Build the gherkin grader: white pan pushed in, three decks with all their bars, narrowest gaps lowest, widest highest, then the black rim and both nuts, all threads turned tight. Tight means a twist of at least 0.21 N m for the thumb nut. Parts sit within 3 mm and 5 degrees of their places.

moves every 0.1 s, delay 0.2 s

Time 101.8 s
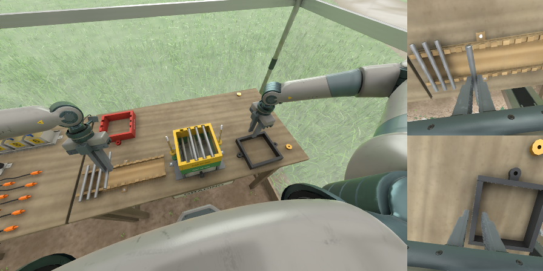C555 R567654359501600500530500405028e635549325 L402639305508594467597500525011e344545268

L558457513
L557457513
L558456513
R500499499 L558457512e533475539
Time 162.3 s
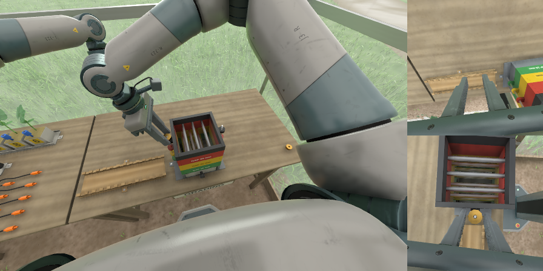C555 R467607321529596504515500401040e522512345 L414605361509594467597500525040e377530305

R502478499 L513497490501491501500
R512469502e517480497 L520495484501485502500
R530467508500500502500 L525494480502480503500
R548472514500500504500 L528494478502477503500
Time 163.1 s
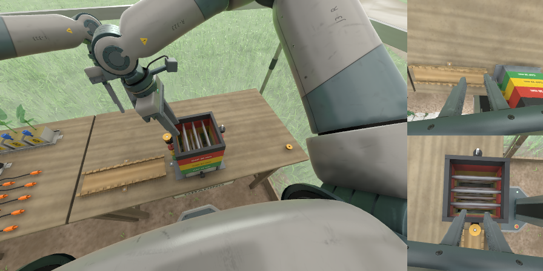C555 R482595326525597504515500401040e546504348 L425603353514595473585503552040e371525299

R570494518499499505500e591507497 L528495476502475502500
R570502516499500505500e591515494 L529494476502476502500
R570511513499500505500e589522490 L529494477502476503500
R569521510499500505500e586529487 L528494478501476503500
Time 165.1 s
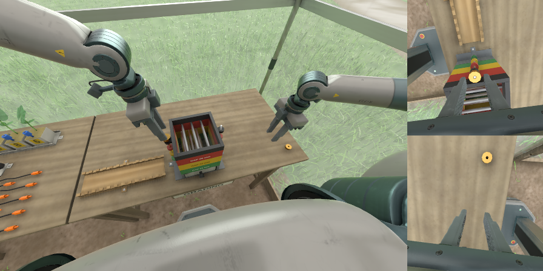C555 R582634341494600499517500401040e655549295 L464600321513599503477500597040e384493294

R563536503500500505500 L499516498
R559533503500500505500
R551529502500500504500
R501499498500500500500 L500497497
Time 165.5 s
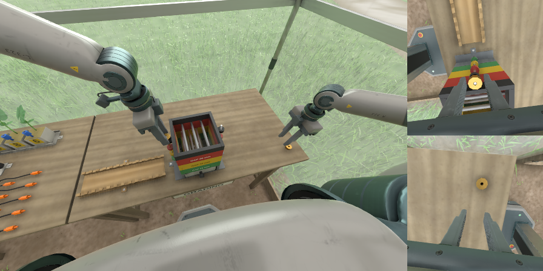C555 R603647343488599497517500402040e660554279 L465607321513599503475500597040e386496297

R501500499500500500500
hold
hold
hold
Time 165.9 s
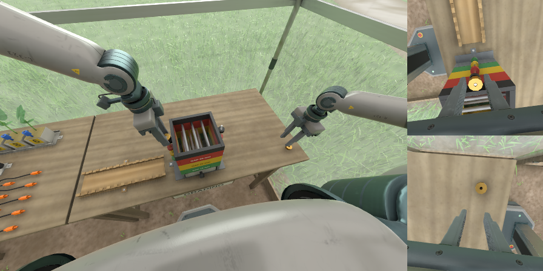C555 R603646343488599497518500402040e661554279 L465607321513599503476500597040e387496297

R500498499 L500499499
R500498500 L500499500 B499501500
R501498502 L501499502 B497502500
R502498504 L502499503 B496504500
R503498505 L503499505 B495505501
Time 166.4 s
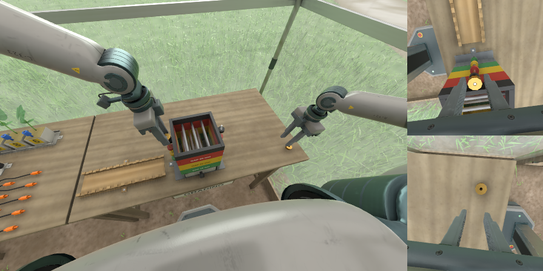C555 R603647343488599497518500402040e660554279 L465607321513599503476500597040e387496297

R504498508 L504499508 B494506501
R504499511 L505500511 B492507500
R505499513 L506500513 B491508500
R507499514 L507499513 B491508500
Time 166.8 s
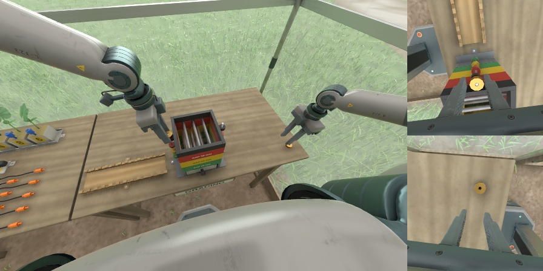C555 R604646346488599498518500402040e660554281 L466607324513599503476500597040e387497299

R508498515 L507499514 B490509500
R509499516 L508499516 B489510500
R508498517 L509499517 B489510501
R509498517 L509499517 B489510500
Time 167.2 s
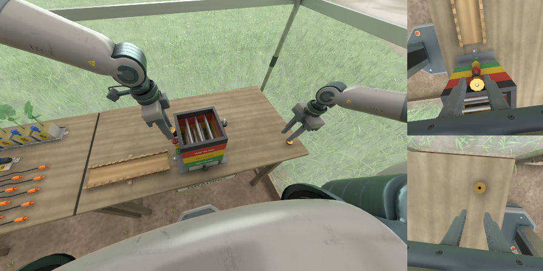C555 R607647351488599497518499402040e659553284 L469607329513599503476500597040e390498301

R509499519 L509499518 B488511500
R510499519 L509499518 B488511500
R509498518 L509499518 B488510500
R509498517 L509499517 B488510500
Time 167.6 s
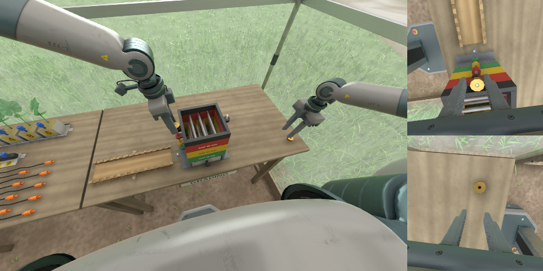C555 R610647356488599497518499402040e658553288 L471607335513599503476500597040e393500304

R509499517 L510499517e512504509 B489510500
R508499516 L509499516 B490509500
R508499515 L508499515 B491508500
R507499514 L507500514 B491508500
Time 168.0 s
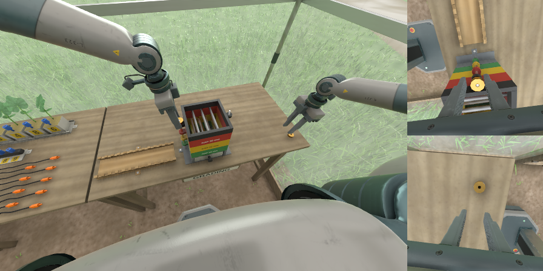C555 R613646363488599497518499402040e656552292 L475607341513599503476500597040e397502307

R506498512 L506500512 B492507500
R505498510 L505500509 B494506500
R504498508 L504499508 B495504500
R503499507 L503499507 B496503500
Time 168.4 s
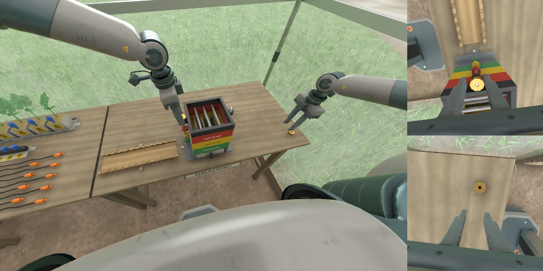C555 R615646367488599497518500402040e655551295 L477607345513599503476500597040e399503309

R502499505 L502499505 B497502500
hold
hold
hold
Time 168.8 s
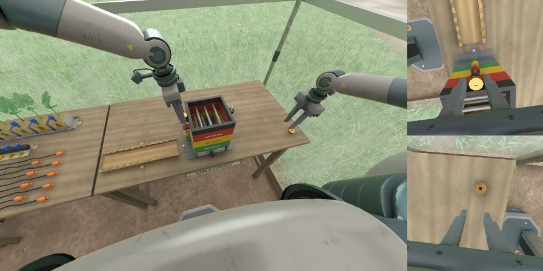C555 R616646369488599497518500402040e654551296 L478607348513599503476500597040e400504310

hold
hold
R514508499500500501510
R529517500500500502500
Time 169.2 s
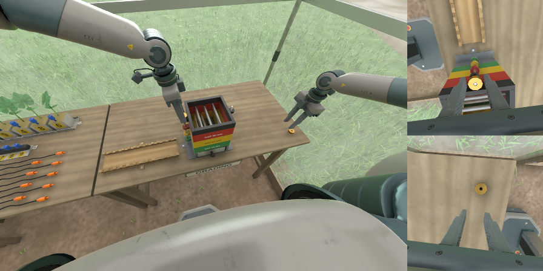C555 R616646369488599497518500402040e654551296 L478607348513599503476500597040e400504310

R537528500500500503500
R536533500500499503500
R524535500
R513532500
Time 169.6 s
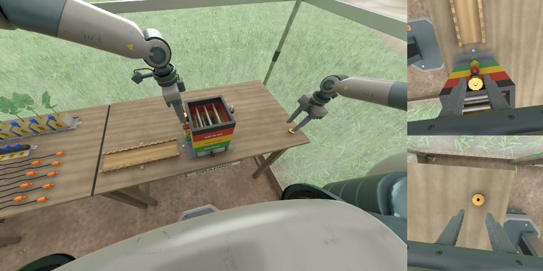C555 R626654370485599497518500402050e654552296 L478607348513599504476500597040e400504310

R504522499
R501512499
hold
hold
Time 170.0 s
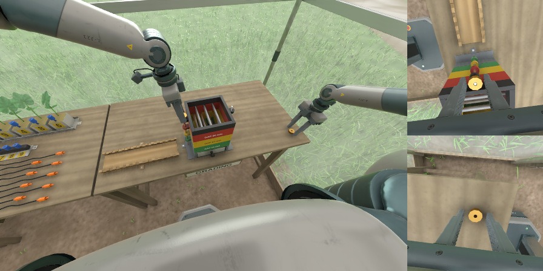C555 R629663370484599497519500402050e653554298 L478607348513599503476500597040e400504310

hold
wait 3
R498498498
R497497498
hold
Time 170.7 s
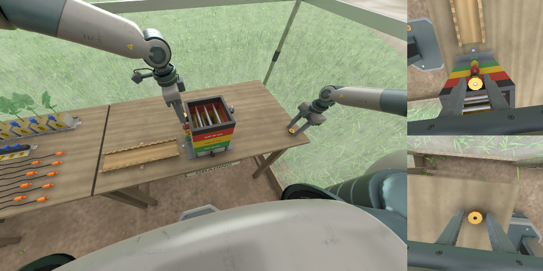C555 R629663370485599497518500402050e653554299 L478607348513599503476500597040e400504310

hold
hold
R499498499500500500460
R499499499500500500460
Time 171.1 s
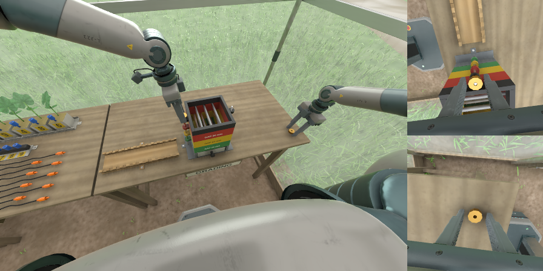C555 R629663370485599497518500402050e653554298 L478607348513599503476500597040e400504310

R499499499500500500468
hold
R499498499
R499493499
R498485499
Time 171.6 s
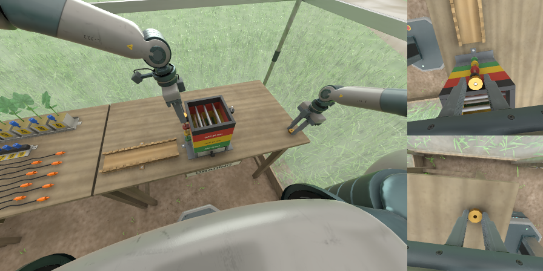C555 R629663370485599497518500402030e653554299 L478607348513599503476500597040e400504310

R487472498
R471460496500499500500
R455454494500498500500
R444453493500497500500
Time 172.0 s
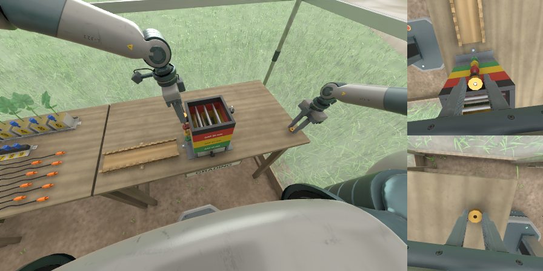C555 R625656370485599497519500402030e654553296 L478607348513599503476500597040e400504310

R439454493500497500500
R437455494500497500500e493489514 Le502502502
R436455493500497500500e491487518
R436455493500497501500e488486523
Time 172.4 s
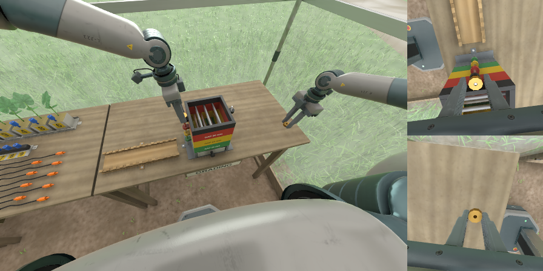C555 R610644368485599497521500402030e654552296 L478607348513599503476500597040e400504310

R436455492499496501500e486485526
R435455492e484484528
R435456492500497500500e480481532
R435456492500497500500
